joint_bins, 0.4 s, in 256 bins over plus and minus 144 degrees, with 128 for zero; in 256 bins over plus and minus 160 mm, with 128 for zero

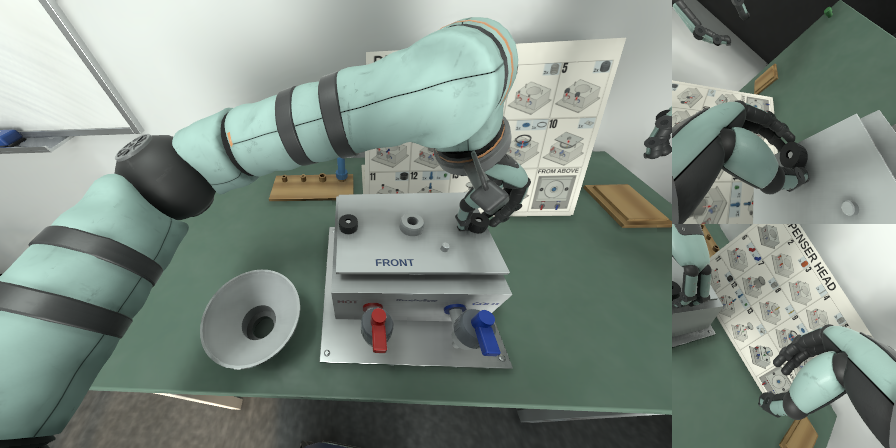R joints 87 98 -34 109 130 -92 43, 530 -309 221, 0 0 -100, 91 42 0, 31, tips 13 17 104, 20 61 105, 6 61 105. L joints 111 29 -58 94 105 -87 50, 504 -130 134, -1 1 -100, -44 90 1, 29, tips 13 -18 104, 21 -61 105, 6 -60 105. Torso joints 97. Base. Camera 261 13 386, 64 14 -75, 15 -99 -6

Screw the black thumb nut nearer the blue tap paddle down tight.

128 128 128 128 128 128 128 98 128 128 128 128 128 128 128 128 128 144 125 112 128 129 115 184 89 128 125 128 128 131 128 128 130 128 128 128 128 128
